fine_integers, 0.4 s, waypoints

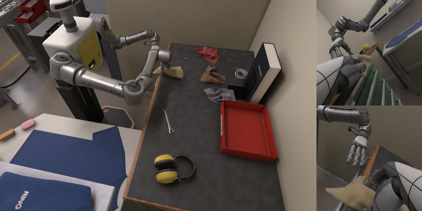R 541 180 941, -9 0 -100, 4 100 0, 46, tips 14 20 134, 24 82 135, 7 82 135, -11 80 131. L 433 344 849, 14 -48 -87, -25 83 -50, 38, tips 31 -105 101, 29 -152 108, 5 -166 110, -19 -156 105. Base. Camera 727 -835 1820, -14 61 -78, 98 21 -1
54071,17958,94073,-640,-30540,11,4574,1358,2015,13402,2428,8190,13532,666,8227,13481,-1125,8034,13090,43297,34404,84903,-4233,29371,-7798,3805,3050,-10481,10072,2894,-15225,10822,491,-16589,11027,-1925,-15643,10526,0,0,0

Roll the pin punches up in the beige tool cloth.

54049,17948,93886,-628,-30534,16,3075,1456,2806,13313,2490,7784,13543,658,8093,13533,-1124,8017,13164,43464,33675,84171,-4091,29252,-8331,3805,3078,-10431,10079,2853,-15488,10435,475,-16505,11106,-1925,-15645,10523,-17,-1,1
